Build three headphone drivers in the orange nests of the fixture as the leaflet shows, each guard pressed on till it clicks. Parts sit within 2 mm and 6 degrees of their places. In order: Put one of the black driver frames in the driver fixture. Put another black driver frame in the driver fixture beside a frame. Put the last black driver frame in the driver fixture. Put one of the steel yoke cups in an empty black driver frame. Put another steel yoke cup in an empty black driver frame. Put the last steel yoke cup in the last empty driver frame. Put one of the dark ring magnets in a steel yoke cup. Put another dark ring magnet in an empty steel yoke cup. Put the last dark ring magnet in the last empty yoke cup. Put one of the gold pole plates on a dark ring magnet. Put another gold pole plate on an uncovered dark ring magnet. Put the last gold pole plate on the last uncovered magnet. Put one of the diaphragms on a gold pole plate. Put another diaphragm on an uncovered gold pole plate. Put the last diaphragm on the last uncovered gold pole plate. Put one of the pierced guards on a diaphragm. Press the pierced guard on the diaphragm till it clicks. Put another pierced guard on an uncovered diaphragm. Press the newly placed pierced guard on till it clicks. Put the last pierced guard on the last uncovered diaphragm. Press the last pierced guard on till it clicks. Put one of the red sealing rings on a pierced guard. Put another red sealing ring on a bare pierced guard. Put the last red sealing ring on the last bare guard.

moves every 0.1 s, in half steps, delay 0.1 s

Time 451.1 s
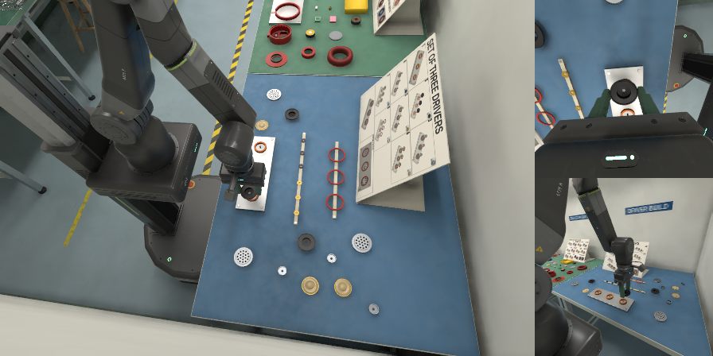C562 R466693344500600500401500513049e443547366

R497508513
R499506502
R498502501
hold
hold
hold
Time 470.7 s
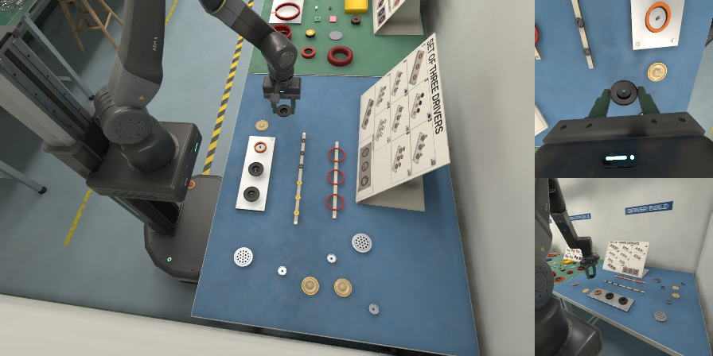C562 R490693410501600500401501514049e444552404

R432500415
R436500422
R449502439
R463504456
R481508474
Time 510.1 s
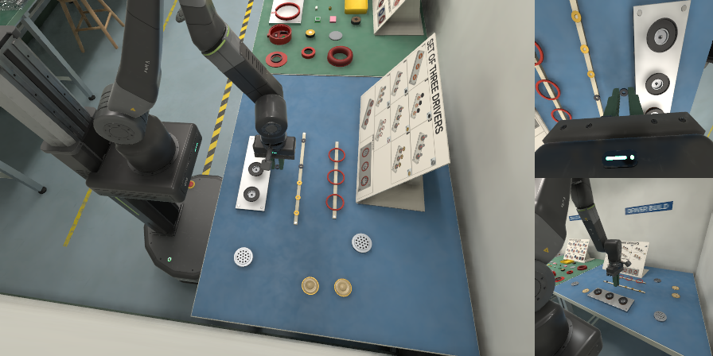C562 R482697360500600501401500513015e451552375

R427502435
R438508446498502501500
R455514462
R473516478
R489516490
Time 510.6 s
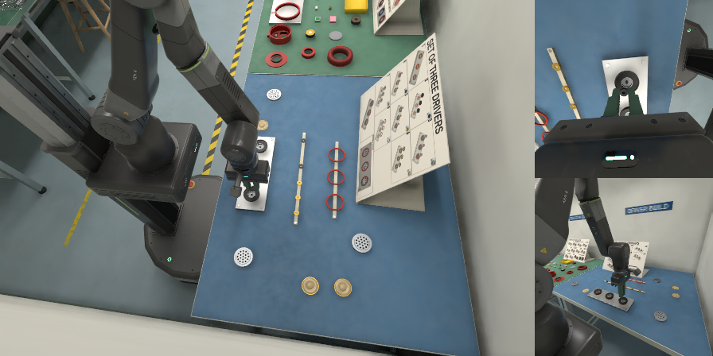C562 R467699346500600500401500514015e450552365

R498512499
hold
hold
hold
R499504502
R499510502
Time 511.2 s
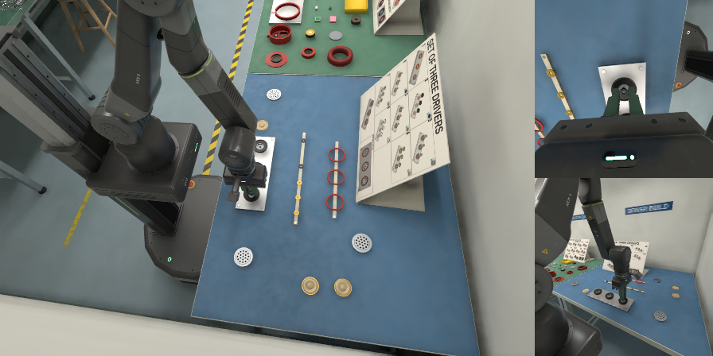C562 R466701345500600500401500514015e452554365

R499512502
R498510501
hold
hold
hold
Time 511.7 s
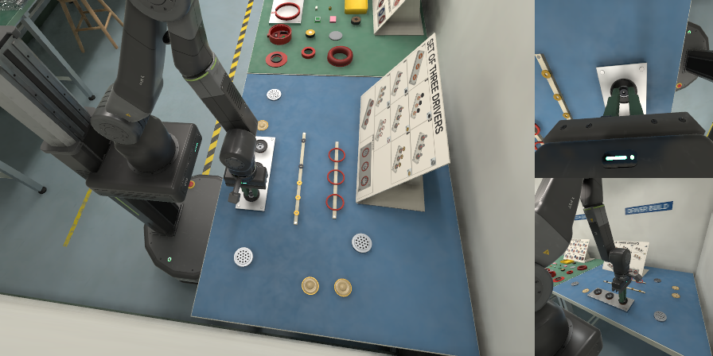C562 R466704345500600500401500514015e455555364

R500500500500500500510
R500500500500500500504
R498500501
R498502501
R498504501
hold
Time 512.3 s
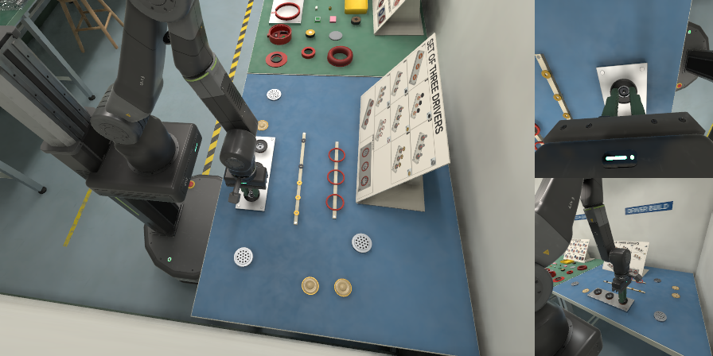C562 R466704345500600500401500514019e455556364

hold
hold
R501484502
R506468507
R528464519
R555472535
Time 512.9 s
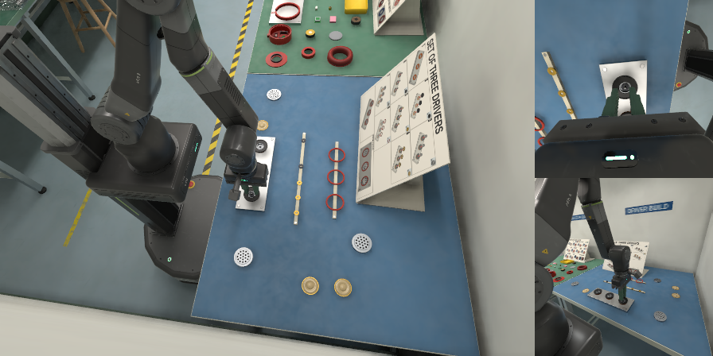C562 R469699347500600500401500514019e451552367

R577482548
R585492556
R590498557
R590500557
R587508553
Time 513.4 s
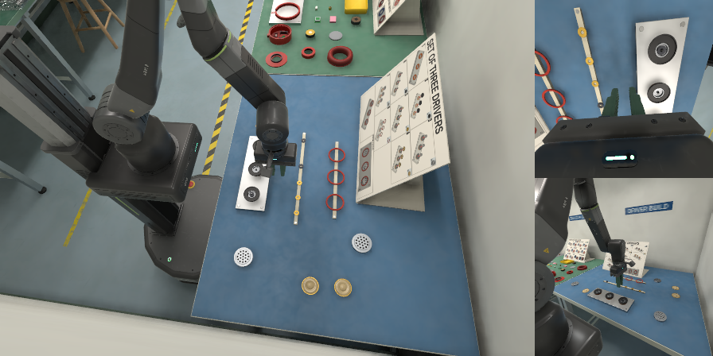C562 R492697361499600499401499514019e455555377

R579516549
R555524535
R530528521
R513524509
R502516501
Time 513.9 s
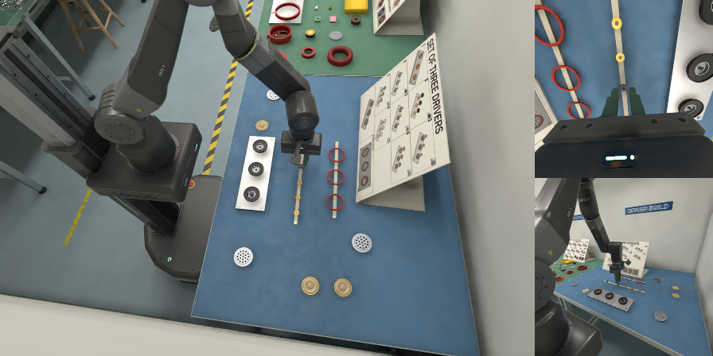C562 R505703370499600500401500514019e464563383

R498508499
hold
hold
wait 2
R498506501499498498503
R496514501
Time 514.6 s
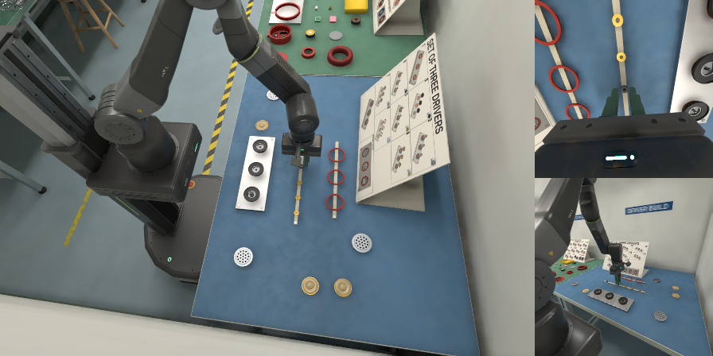C562 R505705370500600500401500513019e465564383

R496516499500500500500
R498512499
hold
hold
R498500501
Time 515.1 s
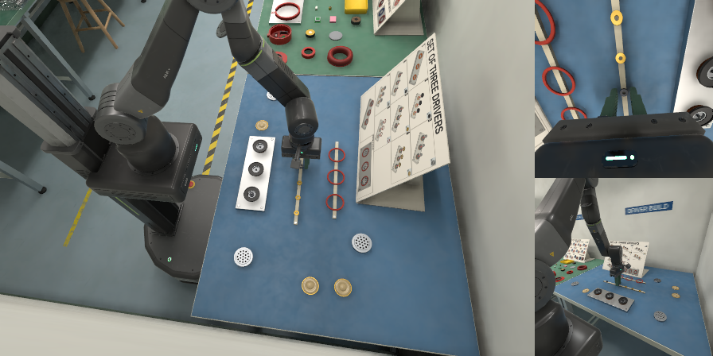C562 R505708370500600500401500513022e467565383

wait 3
R498498499500500500488
hold
hold
R500498500
hold
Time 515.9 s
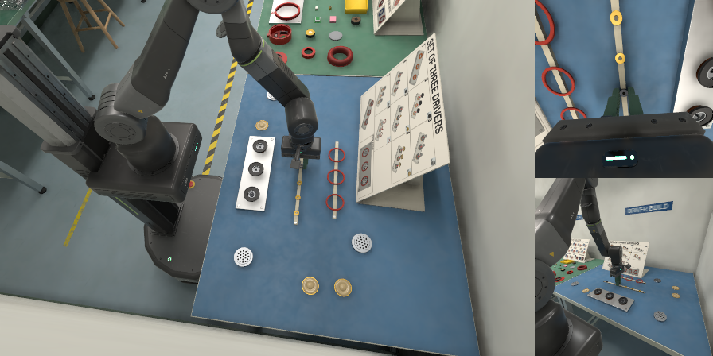C562 R505708370500600500401500513015e467566383

hold
R498490501500500500495
R498474501
R489462499
R472456497
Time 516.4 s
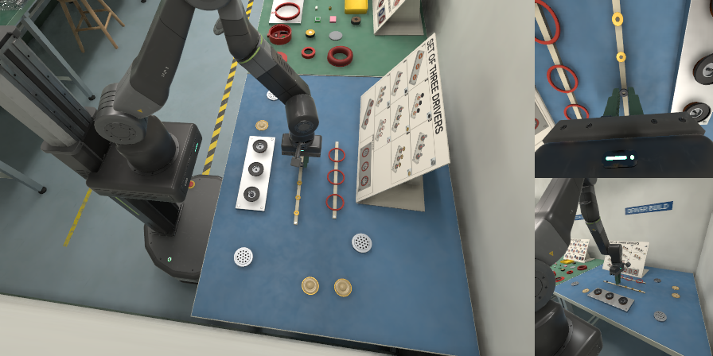C562 R505703370500600500401500513015e464562383

R449462495
R426472495
R412484495
R405492492
R407500492
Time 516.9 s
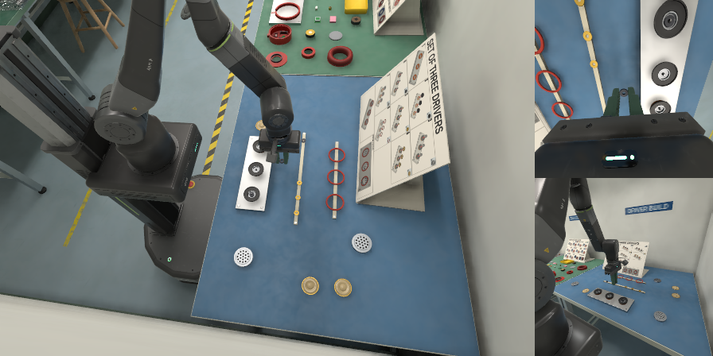C562 R485697368500600500401500513015e452553382

R414506494
R431510496
R453512496
R475514498
R489514499
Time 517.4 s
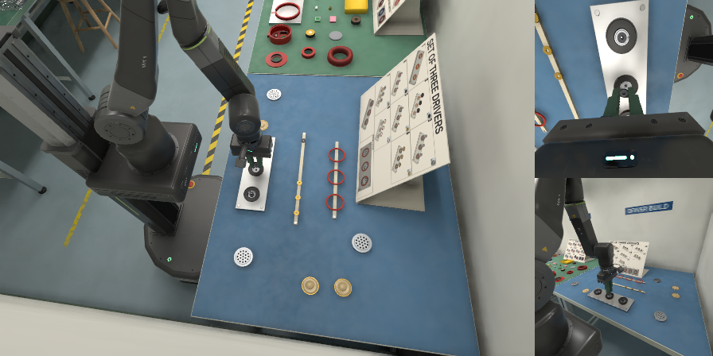C562 R470700367500600500401500513015e451552382

R498510499
R500504500
hold
R498500501
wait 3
R498504499
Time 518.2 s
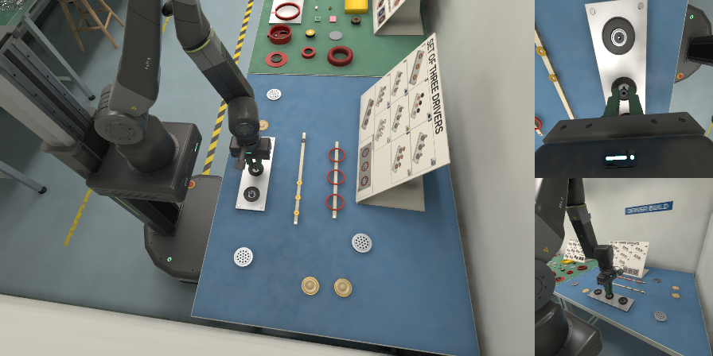C562 R469701367500600500401500513015e452553382

R499510498
R499512498
R499510498
hold
R498502501
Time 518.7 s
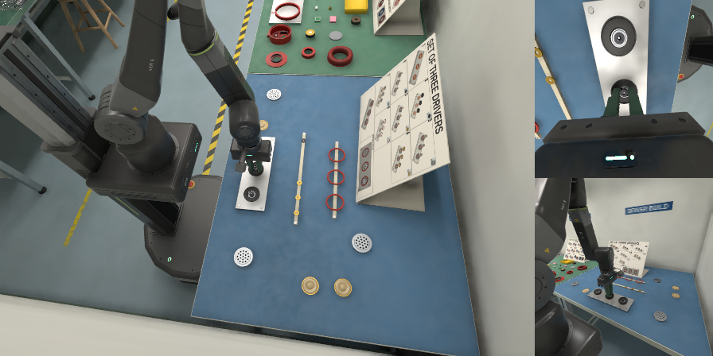C562 R469704367500600500401500513015e455555382

R498500501
hold
R498498501500500500510
R498500501500500500504
hold
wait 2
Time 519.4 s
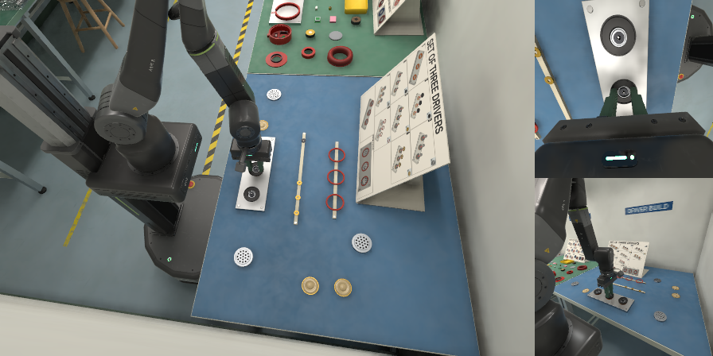C562 R469704367500600500401500513023e455555382

hold
hold
hold
R500480500
R507464504
R531464523
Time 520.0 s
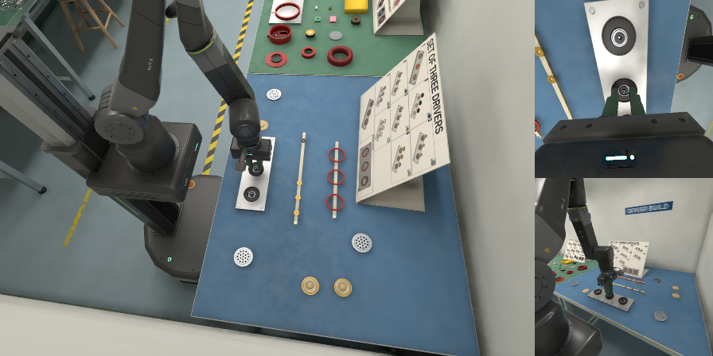C562 R470700367500600500401500513019e451552382

R556476541
R577488556
R585494562
R587498564
R589500561
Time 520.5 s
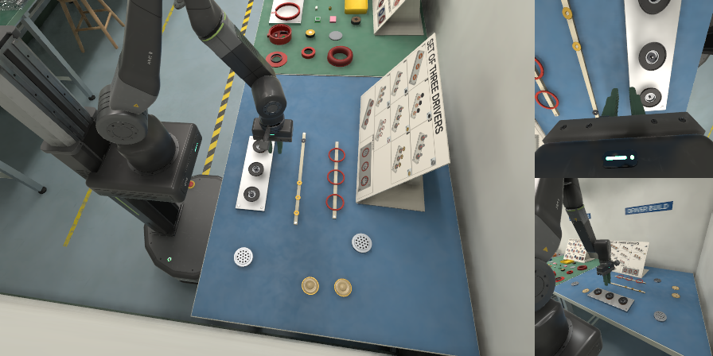C562 R490697382500600499401500513019e453554390

R584506560
R577514556
R556524539
R533528522
R513524509501500498500
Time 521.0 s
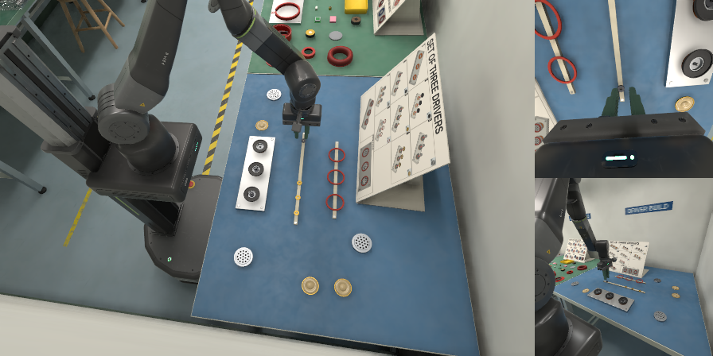C562 R508702394499600499401499513019e462563398

R501518502
R498508499
hold
hold
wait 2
R498506499500500500503
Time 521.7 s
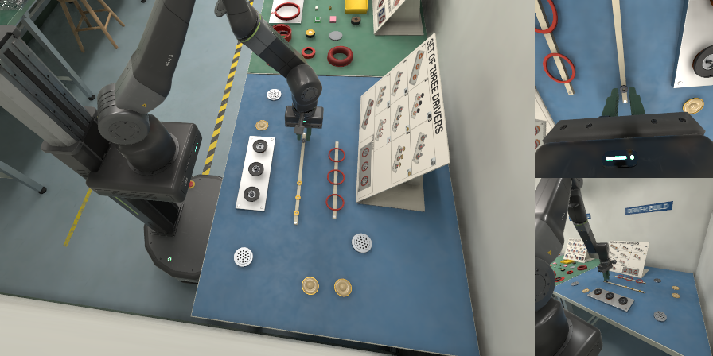C562 R508704395500600500401500513019e463565398

R499514498
R500516500
R500512500
R498506499
hold
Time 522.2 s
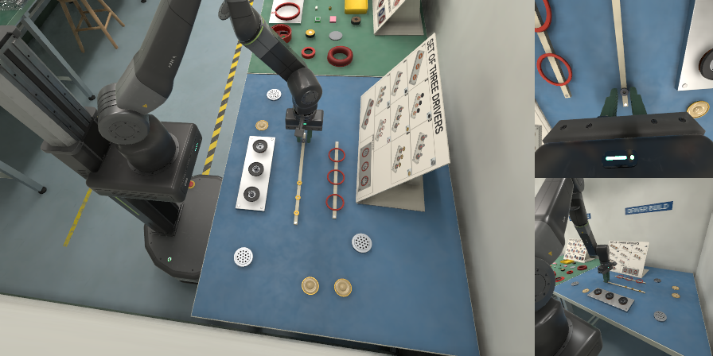C562 R509708395500600500401500513022e466567399

hold
hold
hold
hold
R498498501500500500488
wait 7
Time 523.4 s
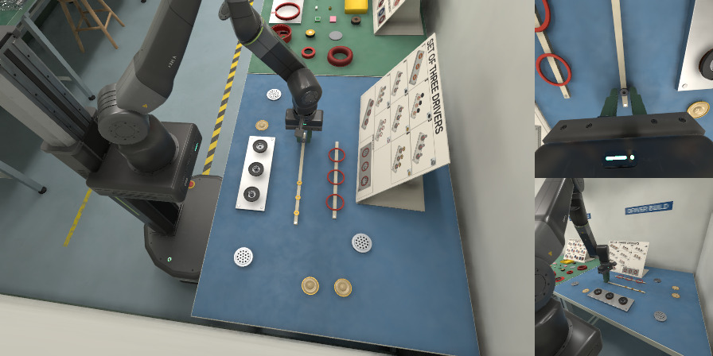C562 R509708395500600500401500513015e466567399

hold
hold
R498490499502500499495
R498474499
R489460497
R472454495
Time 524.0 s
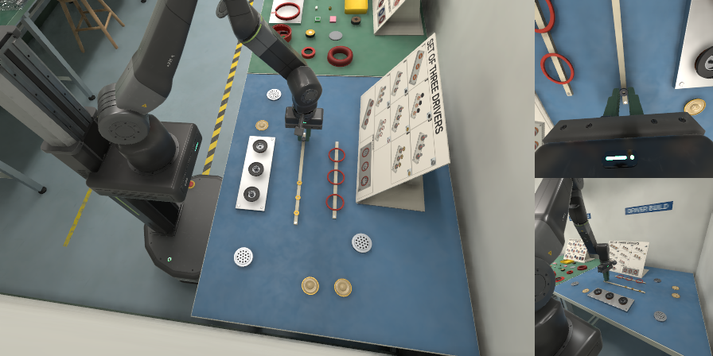C562 R508703394500600500401500513015e462564398

R448460491
R426472487
R411486485
R405494486
R407500486
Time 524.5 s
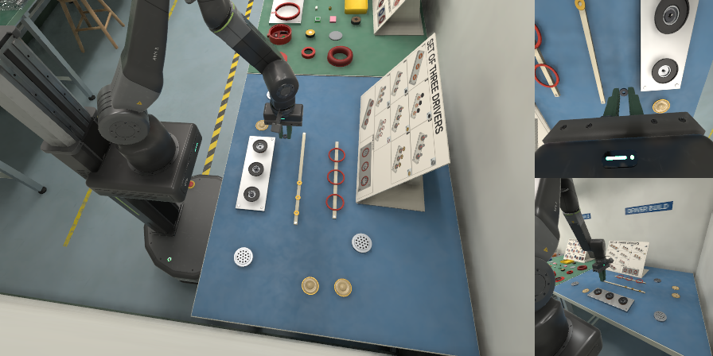C562 R488697391501600500401500513015e451554396

R413504486
R428510488
R452514492
R474516497
R489514499
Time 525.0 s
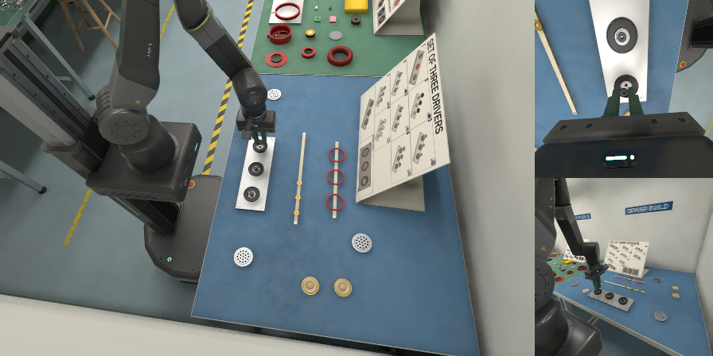C562 R473700389500600500401500513015e448552397

R498510499
hold
hold
hold
R498504501
R498510501
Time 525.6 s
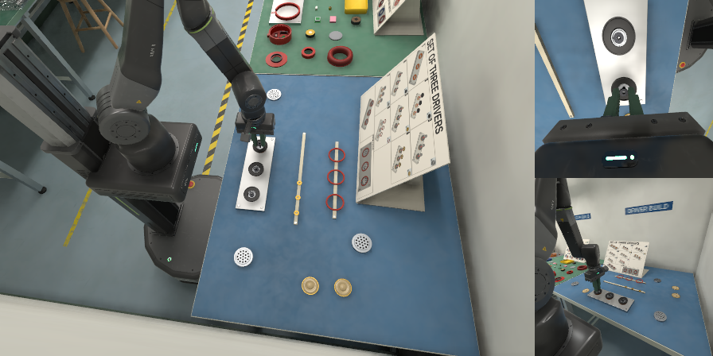C562 R472701389500600500401500513015e450554398

R500512500
R499510498
hold
hold
hold
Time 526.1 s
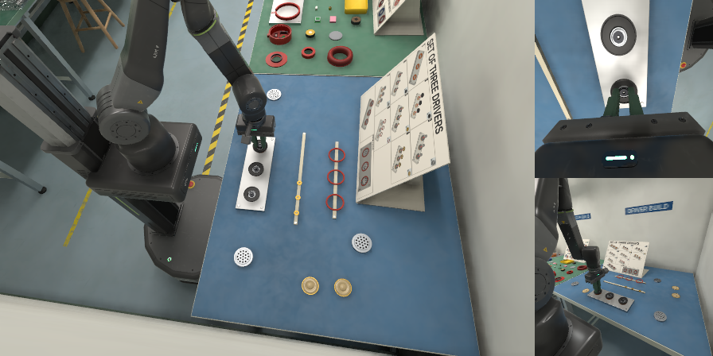C562 R472704389500600500401500513015e452555399

R498500501500500500510
R498500501500500500504
hold
hold
hold
hold
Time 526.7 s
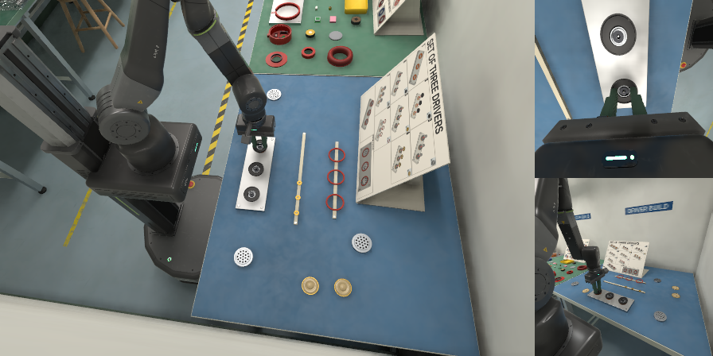C562 R472704389500600500401500513019e452556399

hold
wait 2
R499482496
R504466491
R516466469
R533474446
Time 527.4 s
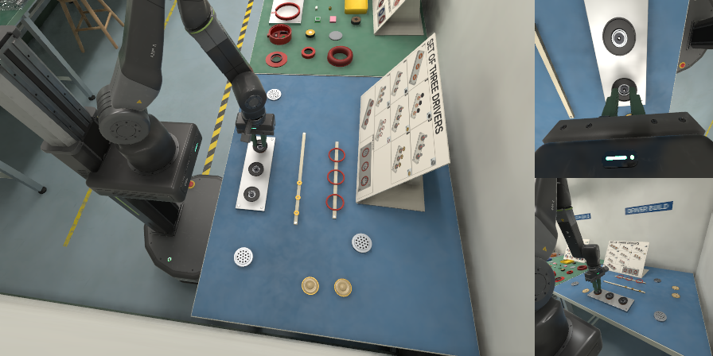C562 R473700388500600500401500513019e448552395

R546484425
R552494416
R553498411
R553500411
R553500411
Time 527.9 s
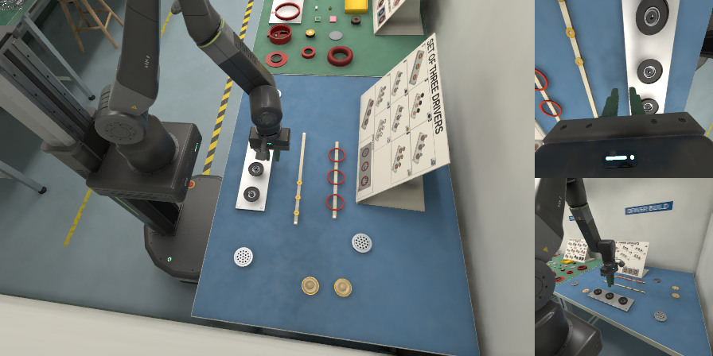C562 R486697367500600501401500513019e453554379

R553502411
R550508416
R544516426
R532524448
R517528471498500499500
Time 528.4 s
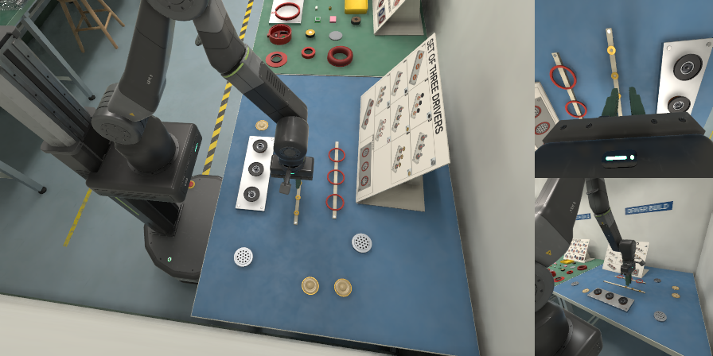C562 R500700345500600501401500513019e462561366

R506524490
R499516498
hold
R498500501
hold
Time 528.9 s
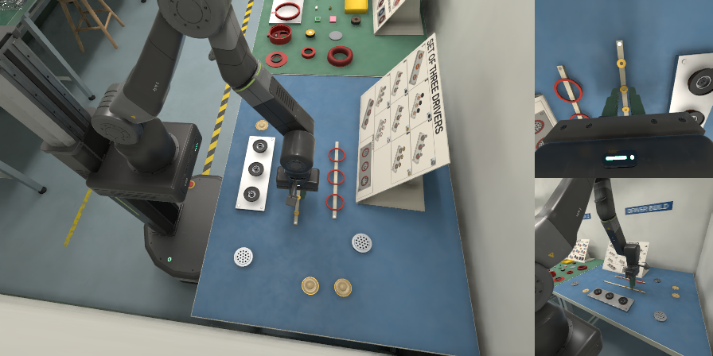C562 R501704342500600500401500513019e465563365

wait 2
R498508501500500500503
R498516501
R500516500
R498512501
R498506501
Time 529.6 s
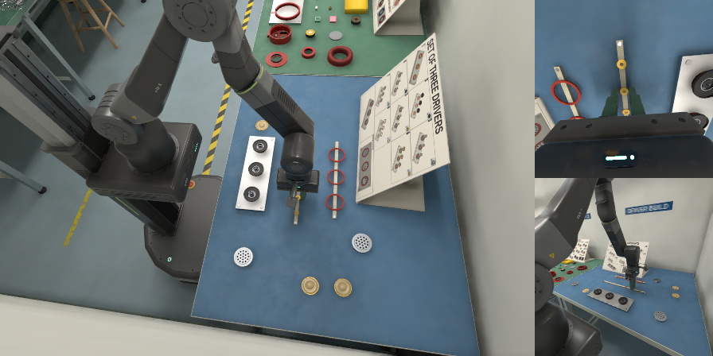C562 R502707342500600500401500513021e467566364

hold
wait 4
R498500501500500500488
hold
hold
hold
